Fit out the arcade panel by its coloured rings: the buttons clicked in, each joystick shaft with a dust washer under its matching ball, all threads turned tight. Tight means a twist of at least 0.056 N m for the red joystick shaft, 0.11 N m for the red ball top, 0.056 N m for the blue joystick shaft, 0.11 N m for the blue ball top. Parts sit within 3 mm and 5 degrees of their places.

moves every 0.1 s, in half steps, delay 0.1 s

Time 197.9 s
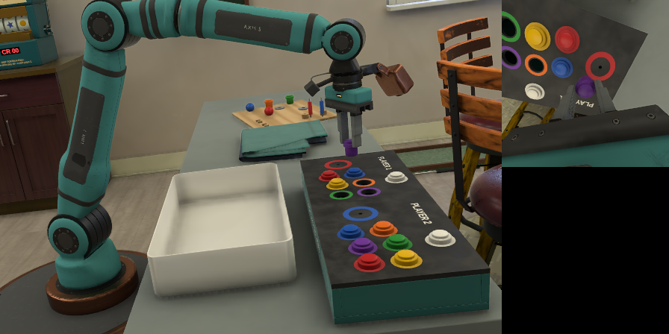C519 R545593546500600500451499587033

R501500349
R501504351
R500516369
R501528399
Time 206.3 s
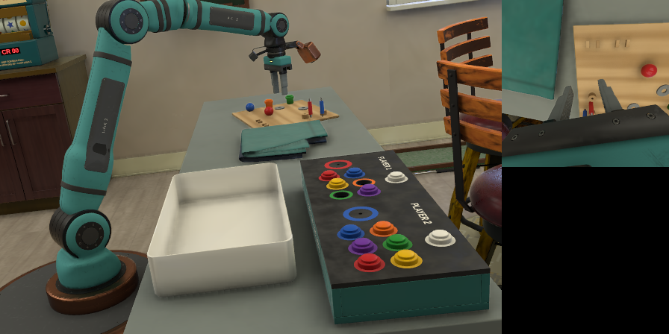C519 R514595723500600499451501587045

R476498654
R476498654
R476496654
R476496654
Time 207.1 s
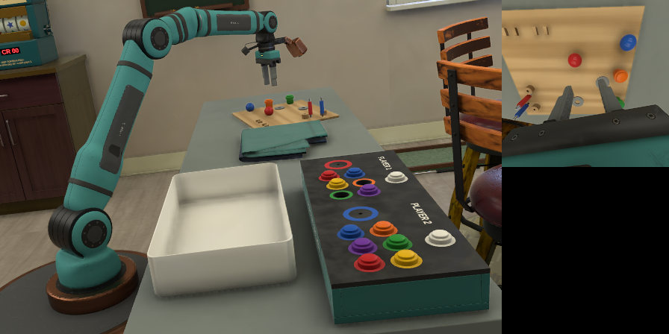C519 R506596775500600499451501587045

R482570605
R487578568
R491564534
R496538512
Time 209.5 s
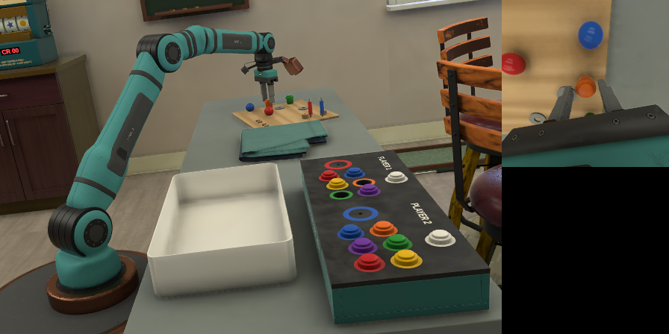C519 R503616794500600500451500587045

hold
R499496498500500500460
R499496498500500500460
R499496498500500500466
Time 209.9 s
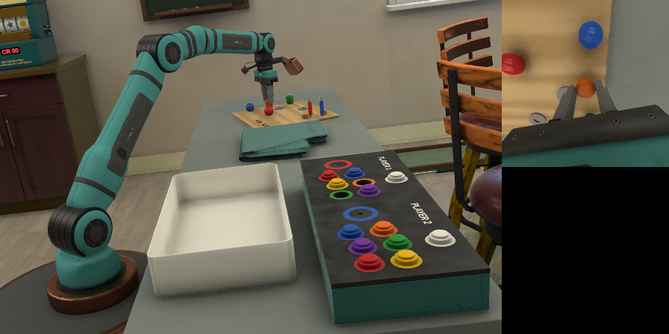C519 R503617794500600500451500587034

hold
R498480497
R498452497
R501420483
R504392459
R508388425500498500500
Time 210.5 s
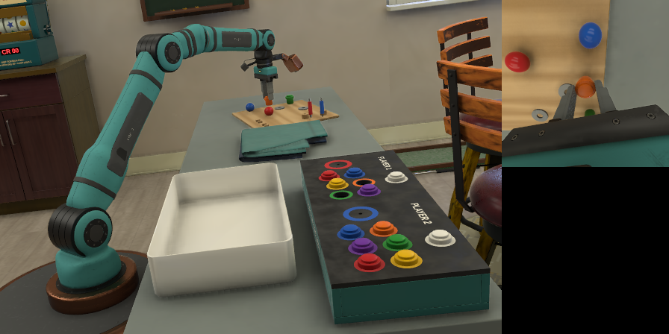C519 R503612794500600499451500587034

R514400393
R517426369500496500500
R519452354
R521472345500496500500
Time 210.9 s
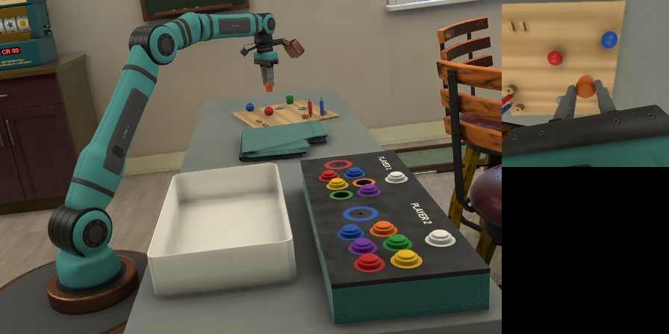C519 R505596780500600500450500587034

R520484344
R521492343500496500500
R521494343
R521496343500496500500
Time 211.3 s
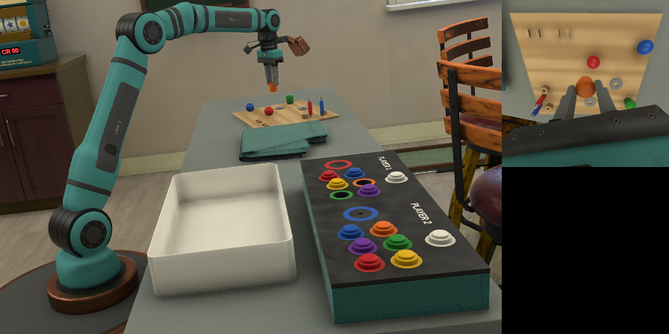C519 R509593757499600500448500586034

R520496341
R520496341499496498500
R520496341
R521496343
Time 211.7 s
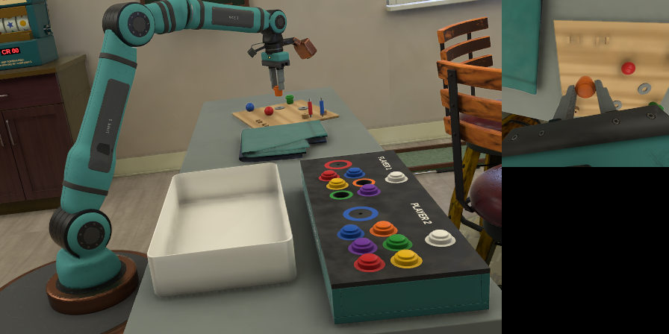C519 R513593732499600500447499585034

R521496343500498500500
R520496341500496500500
R520498341
R520496341
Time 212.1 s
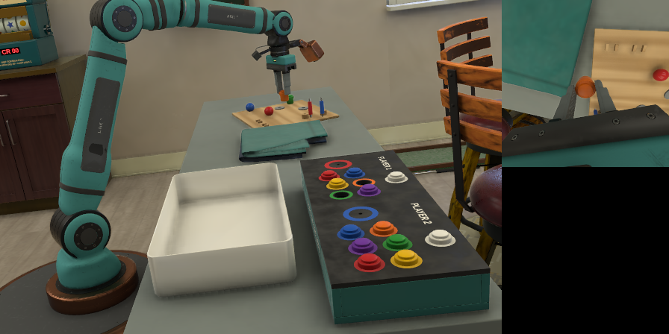C519 R517593708500600501446499584034

R521496343497496499500
R521496343
R521498343
R520496341500496500500
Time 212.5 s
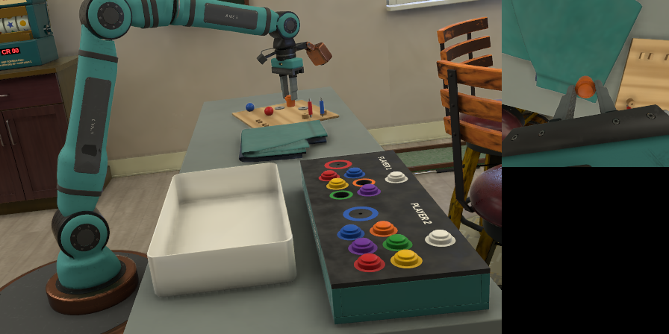C519 R520593684500600500444500583034

R520498341
R520496341500496500500
R521498343
R521498343
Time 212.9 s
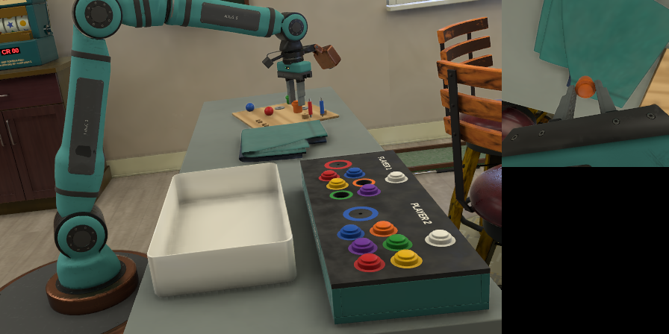C519 R524593659499600501443499582034

R521496343499496498500
R521496343
R521496343
R521498343498496501500
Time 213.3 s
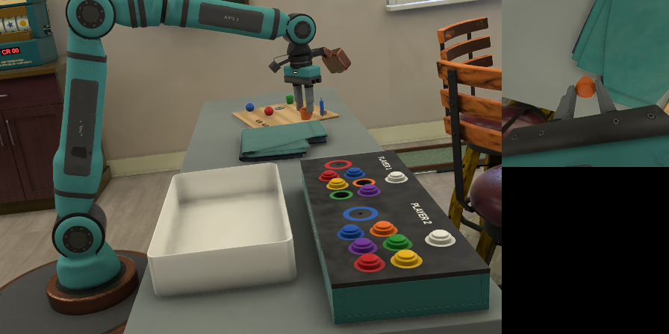C519 R528593635500600501441499581034

R521498343
R521498343498496501500
R521498343
R520498344499496498500
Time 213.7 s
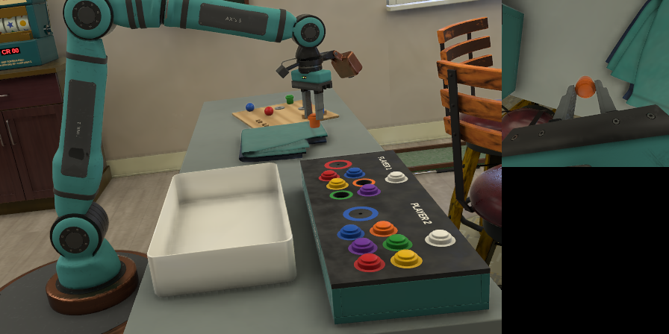C519 R532593611499600501440499580034

R520496344
R521496345
R522498344497496499500
R522498344
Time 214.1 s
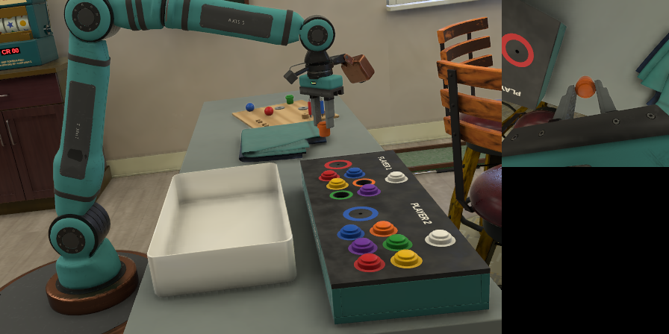C519 R535593586500600501438499579034

R522498344
R520498344498498501500
R520498344500496500500
R520496344
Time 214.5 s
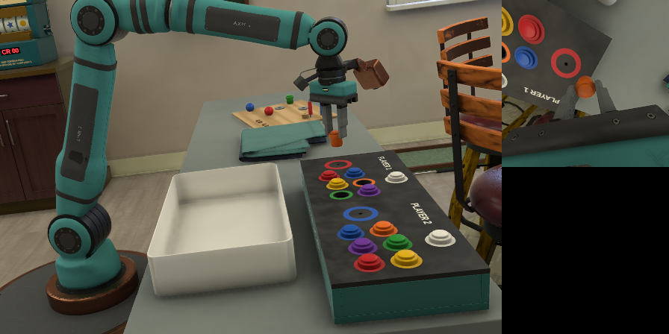C519 R540593562500600500437500578034

R521496345
R521498345497498499500
R520502348497496499500
R517514369
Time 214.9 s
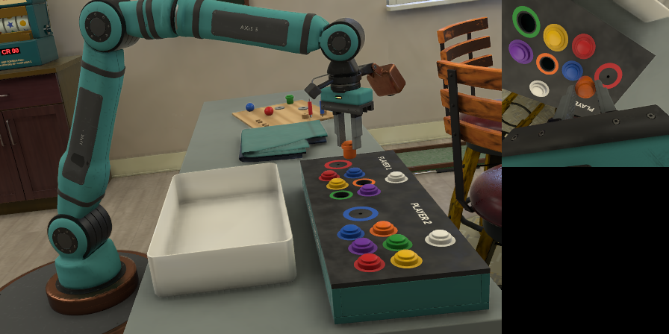C519 R543593537500600501436499577034

R511530407
R505536446
R502526477498498501500
hold
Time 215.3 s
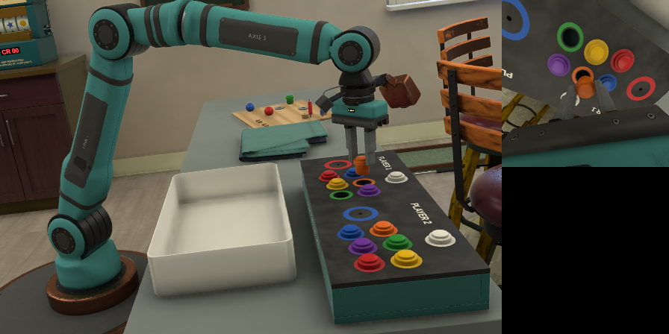C519 R546597520500600500435500576034

R498502501500498500500
R498498501
hold
hold
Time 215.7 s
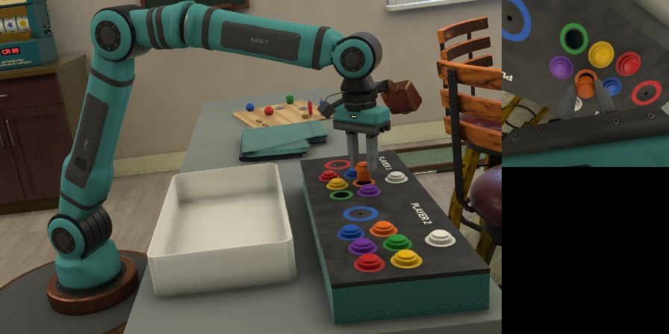C519 R546599519499600500434499575034

hold
hold
R497496507
hold
hold
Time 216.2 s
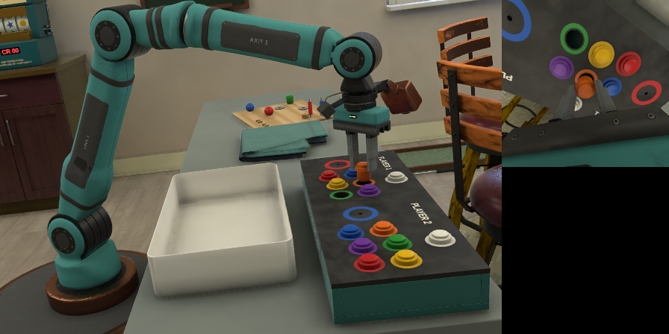C519 R546599519499600500434499575034

hold
hold
R498502501
R498508501
R497514499
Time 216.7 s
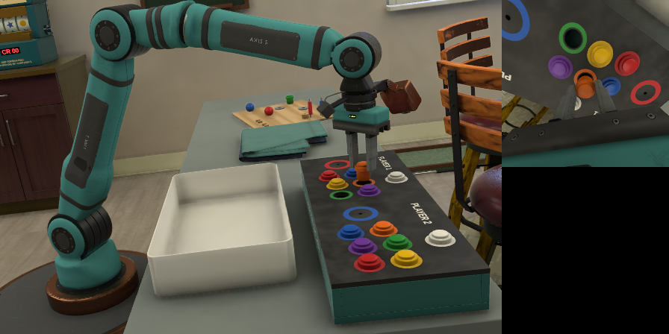C519 R546599520499600500434500575034

R497518499
R497528502
R497538502
R497544502
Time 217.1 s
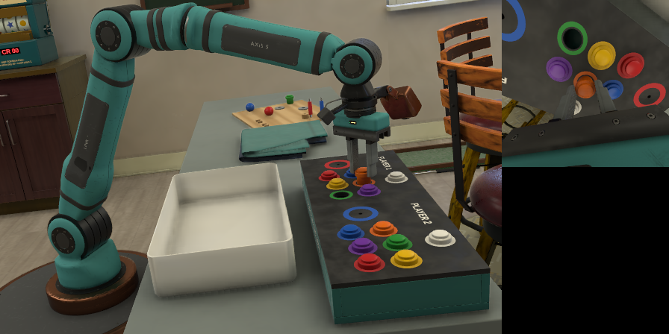C519 R546603519499600500434499575034

R498544501
R498536501
R498536501
R498538501
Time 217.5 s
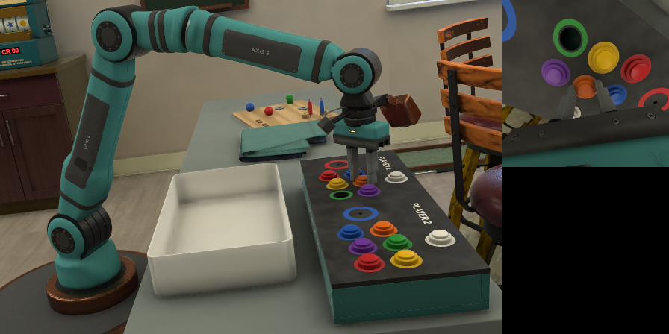C519 R546606519500600500434500575034

R498536501
R498516501
R498496501
R498490501
R498488501
hold
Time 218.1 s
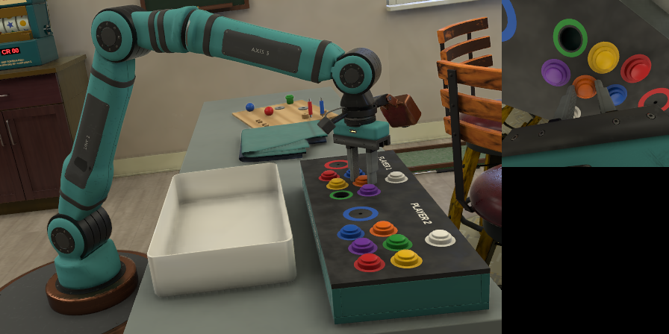C519 R546606519500600500434500575034

hold
hold
R498488501500500500511
hold
hold
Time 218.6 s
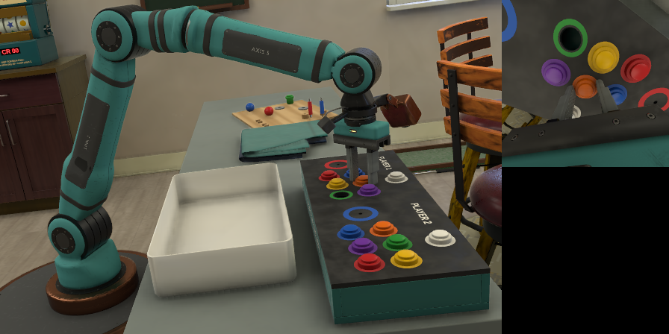C519 R546606519500600500434500575045

hold
R498484504
R497456507
R496438531
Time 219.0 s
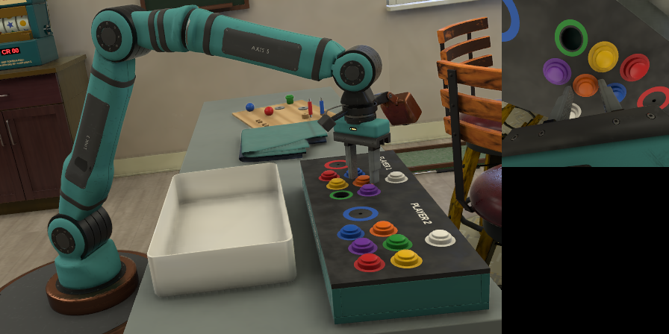C519 R546605519500600500434500575045

R494436571500502500500
R491452611
R490472638
R488486649500502500500
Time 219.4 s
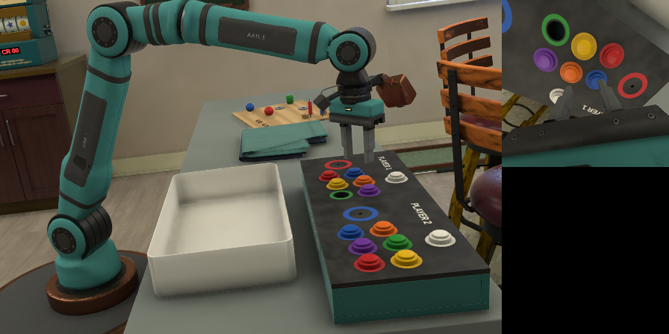C519 R545596530500600500435500576045

R488494654500504500500
R486496655
R486496655502504499500
R486496655
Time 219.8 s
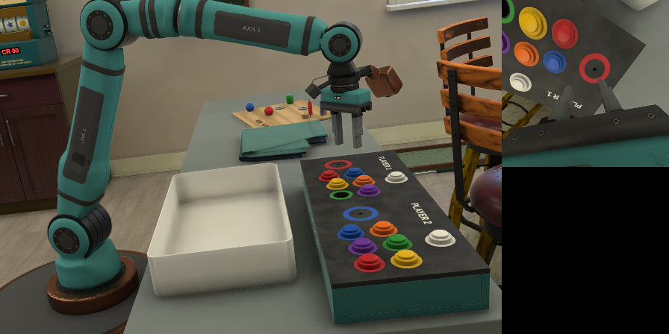C519 R544595554499600499436500577045

R488496654502504499500
R489498655
R489498655
R488498656500502500500
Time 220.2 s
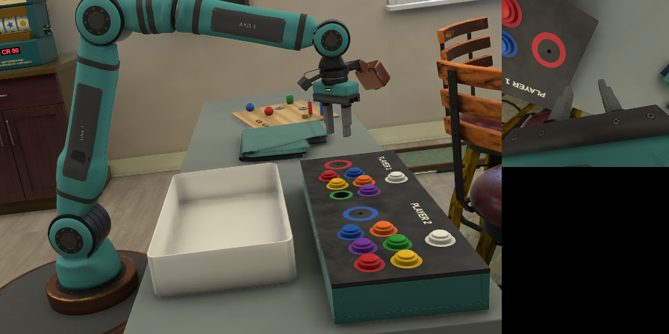C519 R542595577500600500437500578045

R488496656500504500500
R486496655
R486498655
R488498654503502501500
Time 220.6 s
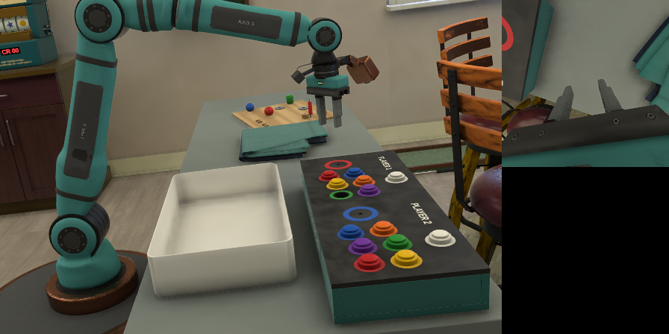C519 R540595602500600499439501579045

R488498654503504501500
R488498654
R488498654502504499500
R488498654
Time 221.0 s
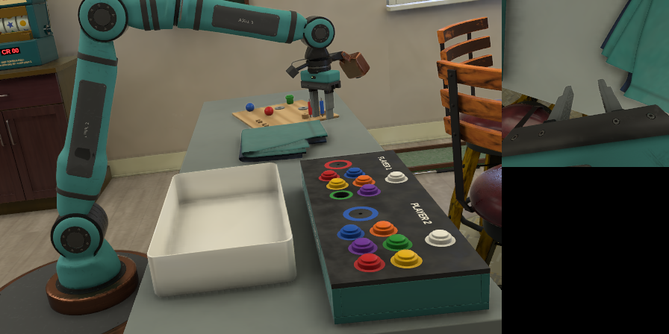C519 R538595625499600500440500580045

R488498654
R488498654500504500500
R488498654
R488496654
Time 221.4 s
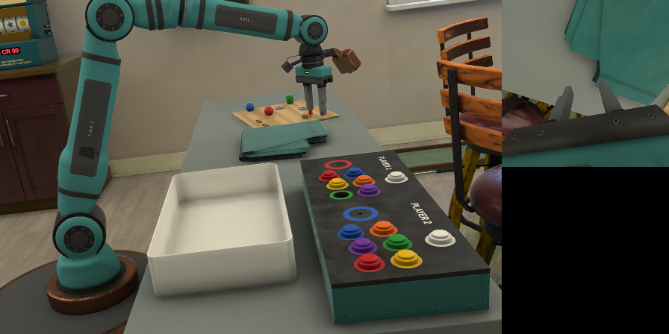C519 R536595649500600499441500581045

R488496654502502499500
R488498654503502501500
R488496654503504501500
R487498652
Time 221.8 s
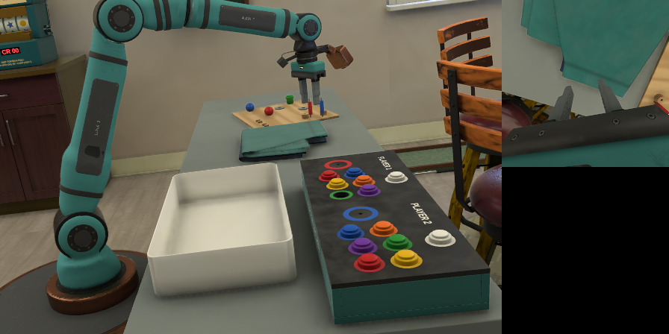C519 R535595673500600499442500582045

R490498652502504499500
R489498651
R489498651502504499500
R489496651
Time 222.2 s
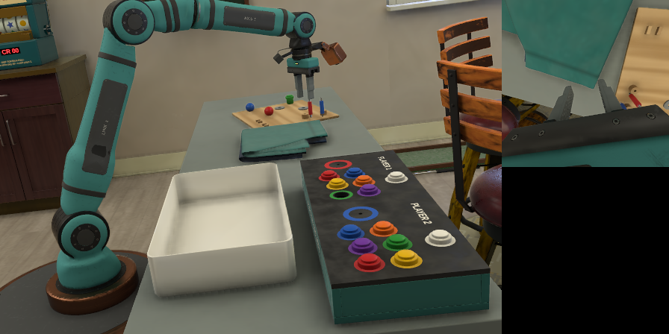C519 R533595694500600499444500583045

R487498652
R487496652500502500500
R488498654500504500500
R489496651
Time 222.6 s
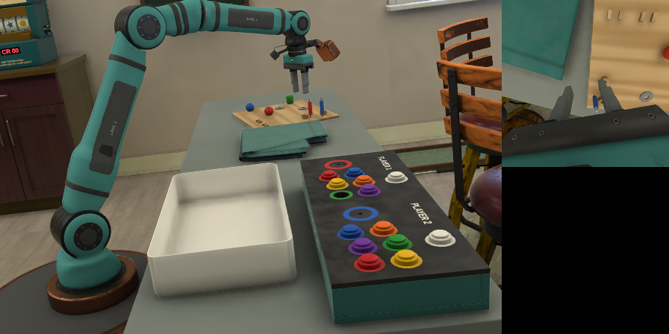C519 R531595721500600499445501584045

R489498651
R489498651503502501500
R487498652503504501500
R487498652
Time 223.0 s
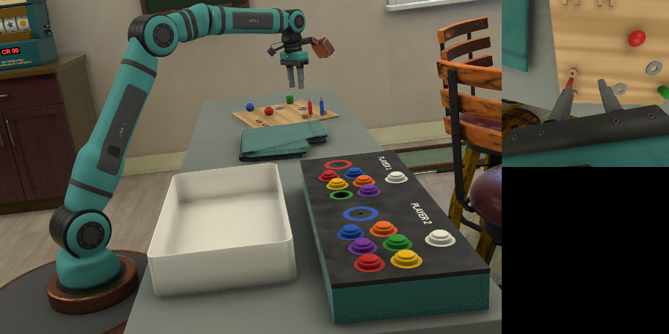C519 R529595745500600499446500584045

R487496652
R488496654500502500500
R489498651500504500500
R489502651
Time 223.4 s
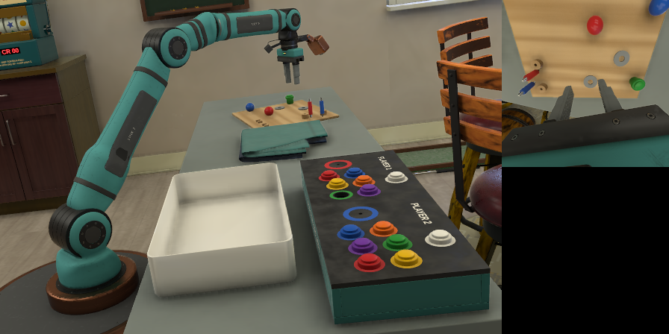C519 R527595769500600499448500585045

R488510649
R488526642502502499500
R489552629502504499500
R492570601
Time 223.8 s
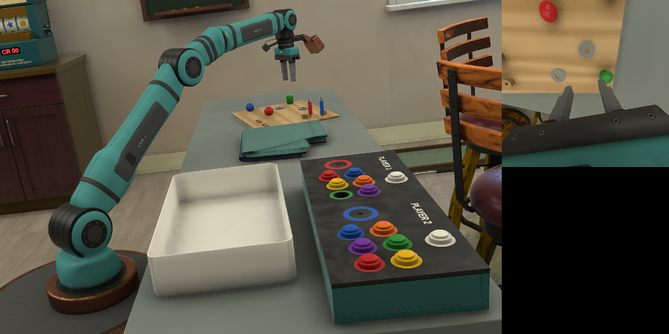C519 R526597790500600499449500586045

R495578565501504502500
R496564531
R495538510
hold
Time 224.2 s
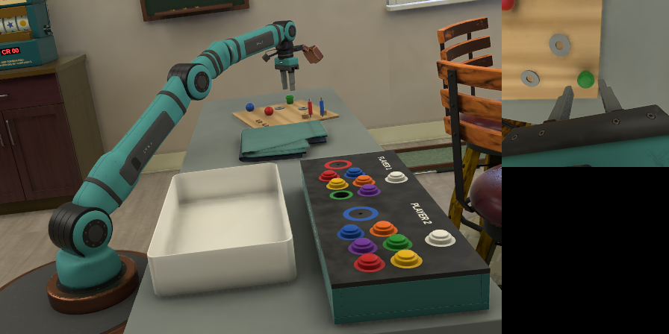C519 R525608803500600500451500587045

hold
R499498498
hold
hold
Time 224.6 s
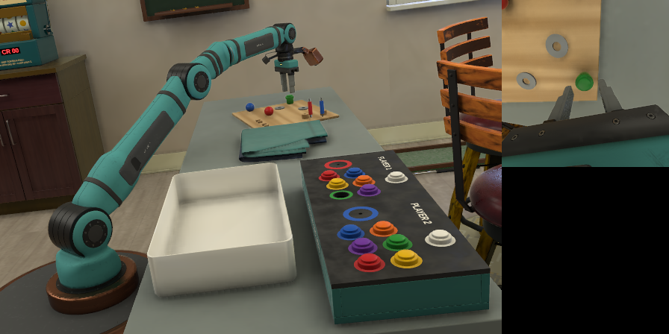C519 R525611804499600500451500587045

R499510498
R498524497
R498532497
R498530497
hold
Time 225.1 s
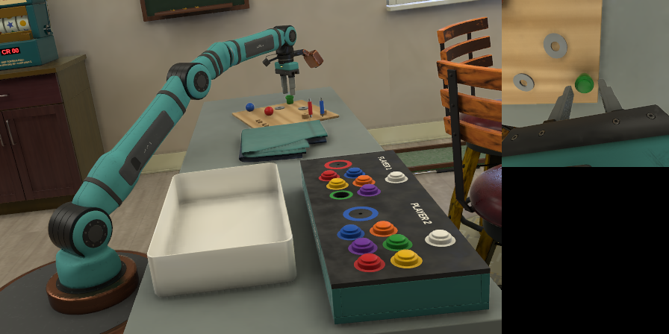C519 R525613804499600500451500587045

R499508498
hold
hold
R498496497500500500460
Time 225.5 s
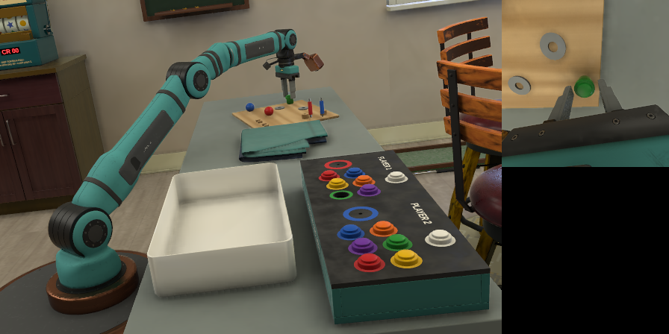C519 R525616804499600500451500587045

R498496497500500500460
R498496497500500500460
R499496498502500499490
R498482497502500499490
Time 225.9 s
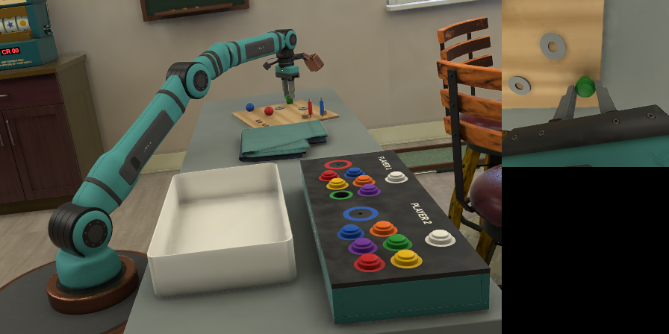C519 R525616804499600500451500587034

R499454496500500500490
R500422481
R500394460
R498390427
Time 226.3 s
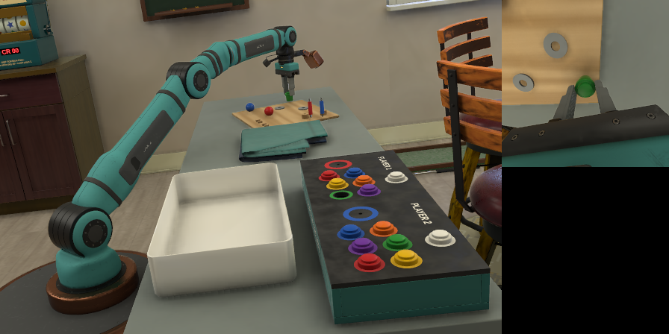C519 R525612803499600500451500587034

R499400396
R498424370
R500450354
R500468347501498497500
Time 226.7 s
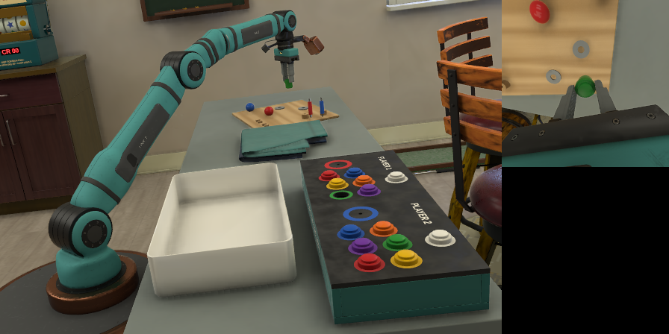C519 R525597790499600500451500587034

R501482344
R500490342
R500494342500498500500
R500496342
